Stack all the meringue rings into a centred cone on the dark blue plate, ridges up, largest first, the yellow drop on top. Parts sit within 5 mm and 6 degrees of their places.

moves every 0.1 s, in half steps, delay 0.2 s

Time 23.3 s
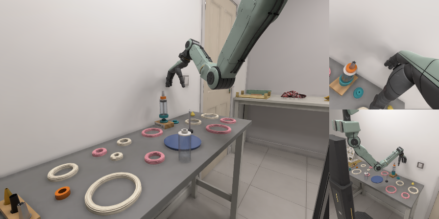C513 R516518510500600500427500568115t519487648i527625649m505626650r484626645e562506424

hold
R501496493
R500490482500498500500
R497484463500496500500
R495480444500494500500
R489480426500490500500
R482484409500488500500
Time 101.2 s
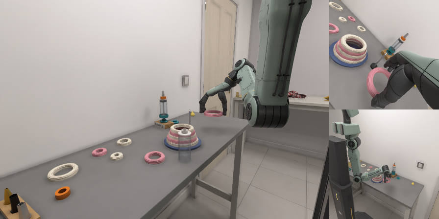C513 R562551452496600503408495539098t519497649i527619651m505609650r484610645e580532367

R412496440497468503500
R409498447497470503500
R406502453499470502500
R407506459499470502500
R419514466497476503500
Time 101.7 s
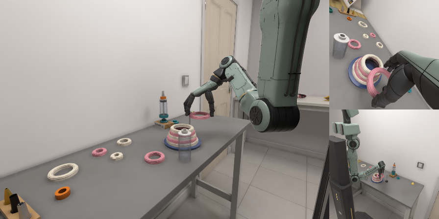C513 R542548436496600501401496514098t518497649i527619651m506609650r484610645e580532360

R434520476497482503500
R457522485500488503500
R480522493500494503500t500505500
R493516499
hold
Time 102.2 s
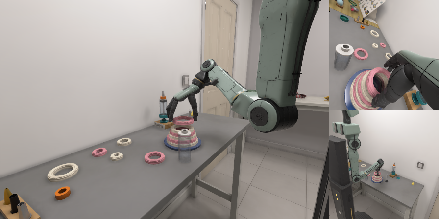C513 R520552426496600500401496490098t518497649i527619651m506609650r484610645e580532361

Rt501506501i500499500
hold
hold
R501506498
R501514498
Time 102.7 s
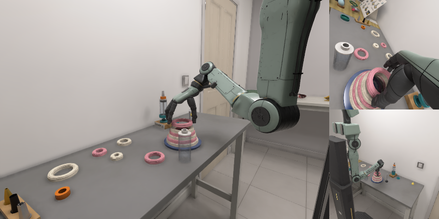C513 R519554426495600500401495490097t519497649i527618651m506609650r484610645e580532361

R500516500
R502514501
R502510501
R500506500
hold
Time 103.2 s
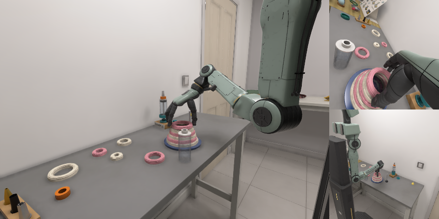C513 R519557426495600499401495490097t519497649i527618651m506609650r484610645e581532359

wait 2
Rt500503500m500497500
Rt500499500m500499500
Ri500501500m500501500r500501500
hold
Rt500499500i500502500m500501500r500502500
Rm500502500r500502500
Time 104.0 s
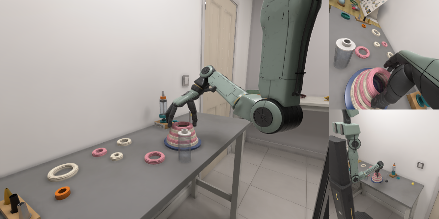C513 R519558426495600500401495490100t519495648i527618651m506610650r484610645e581532359

Rt500496500i500504499m500506500r500506500
Rt500494500i500506498m500511500r500510500
Rm500511500r500510500
Rr500507500
Ri500501499
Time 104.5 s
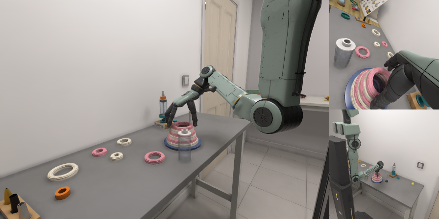C513 R519558426495600500401495490110t519491648i527623650m506617650r484617646e581532359

hold
R500494500i501500500
R500482500i500502499
R498470499
R497464497i500503499
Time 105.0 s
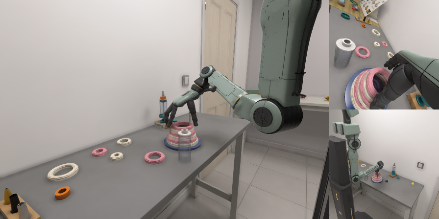C513 R519558426495600500401495490115t519489648i527621650m506624650r484624646e581532359

R488466493
R472474484
R452484476
R433494468500502500500
R420500459500504500500
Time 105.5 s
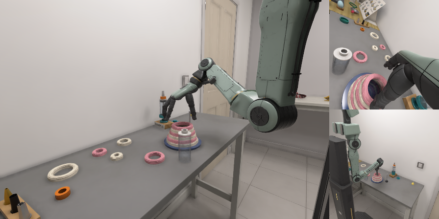C513 R517550424495600500401495490114t519489648i527620651m506624650r484624646e580532362

R412504455
R409506453500502500500
R408508452499502502500
R409510453499504502500
R410512451
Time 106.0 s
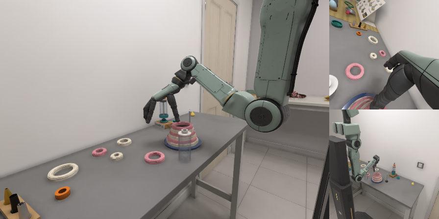C513 R494549413497600500400497492115t519489648i527621650m506624650r484624646e578532365

R410512451500502503500
R409512453500504503500
R409514453
R409516453499502502500
R411518454500504500500
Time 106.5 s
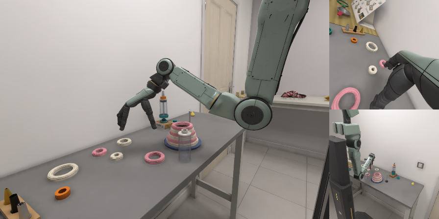C513 R469552400497600500400497495115t519489648i527621650m506624650r484624646e569531369

R412520453
R412522453500502503500
R412522453500504503500
R412524453499504502500
R411524454499504502500
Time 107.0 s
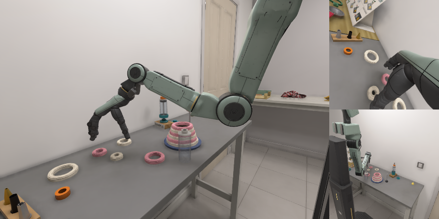C513 R444557386498600500400498498115t519489648i527621650m506624650r484624646e553528371

R412524455
R415526455502504501500
R422528459
R437530466499502502500
R457532477499502502500
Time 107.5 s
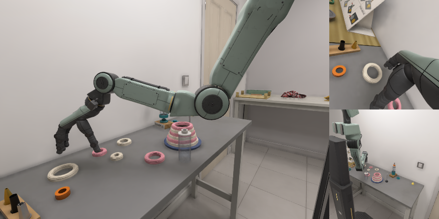C513 R419564373499600500400499501115t519489648i527621650m506624650r484624646e534522368

R478530489
R491520498
R499508502
hold
hold
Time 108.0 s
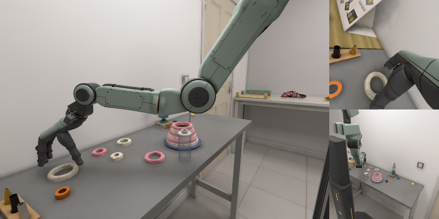C513 R408571367499600500400499503115t519489648i527621650m506624650r484624646e525517367

hold
hold
R500500500i501503499r500491501
Rt500499500i502504499m501501500r500456494
Ri503504499m502502500r501433468
Rt500499500i503504499r503440439
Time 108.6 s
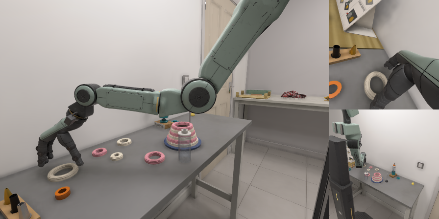C513 R409572368498600500400498503115t519489648i528621650m506624650r484617646e526517367

Rr499471448
Rr501494470
Rr502499492
Rr501500495
R500506500t500506501i500497500m501497499
